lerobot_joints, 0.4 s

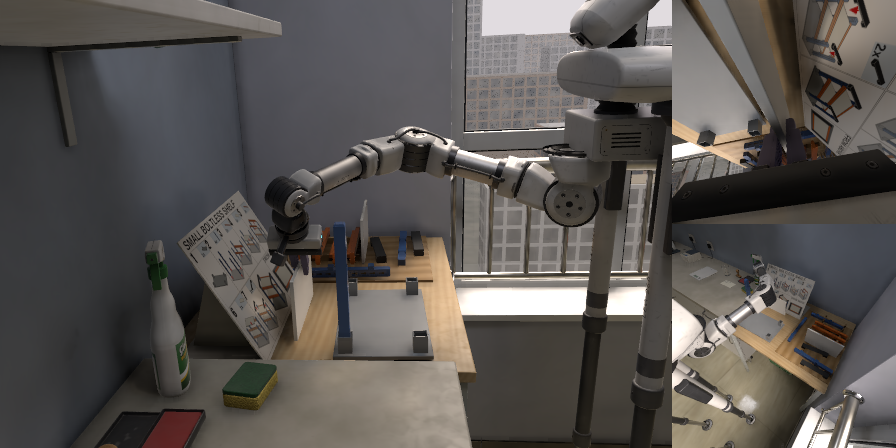R joints 23 107 -103 78 -90 105 -40, 825 45 135, 1 -50 -87, 100 1 0, 8. Torso joints 673. Base. Camera 599 1184 579, 12 -95 -28, -99 -11 -5
{"j1.pos": 22.7, "j2.pos": 106.9, "j3.pos": -103.0, "j4.pos": 77.5, "j5.pos": -89.8, "j6.pos": 104.7, "j7.pos": -40.3, "grip.pos": 7, "t1.pos": 672.9, "forward.pos": 0.0, "left.pos": 0.0, "turn_left.pos": 0.0}

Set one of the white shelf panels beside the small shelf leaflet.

{"j1.pos": 22.8, "j2.pos": 106.4, "j3.pos": -103.3, "j4.pos": 77.9, "j5.pos": -90.1, "j6.pos": 104.2, "j7.pos": -39.8, "grip.pos": 0, "t1.pos": 673.0, "forward.pos": 0.0, "left.pos": 0.0, "turn_left.pos": 0.0}
